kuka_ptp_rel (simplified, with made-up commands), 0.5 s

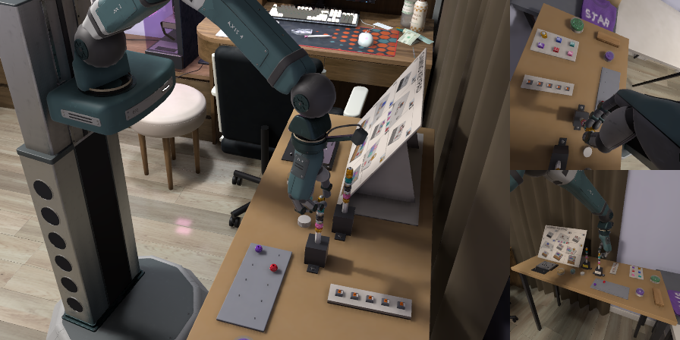R joints 15 45 77 59 99, 653 -126 168, 24 55 -80, -32 -73 -60, 10, tips 16 33 124, 23 53 124, 7 61 125. Torso joints 708. Camera 866 -935 828, -33 74 -58, 91 41 1

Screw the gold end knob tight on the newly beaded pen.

PTP_REL {A1 0.03, A2 6.36, A3 -11.76, A4 5.36, A5 -52.67}
GRIP(10.4)
SET_index({index_x -0.5, index_y 2.1, index_z -0.6})
